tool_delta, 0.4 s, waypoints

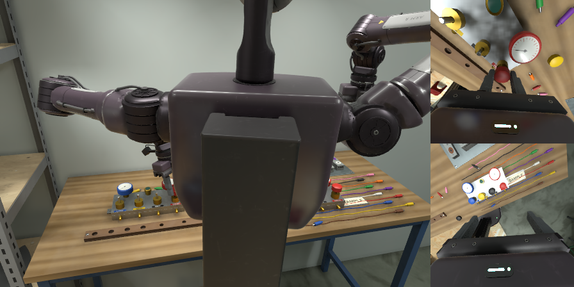R 434 329 861, 0 100 0, 99 0 -14, 110. L -139 589 878, 18 98 -11, 54 0 84, 34. Base. Camera 673, 0 42 91, 100 -1 0

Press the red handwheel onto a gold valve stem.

R500500500 L503500519500500500489 B500500500
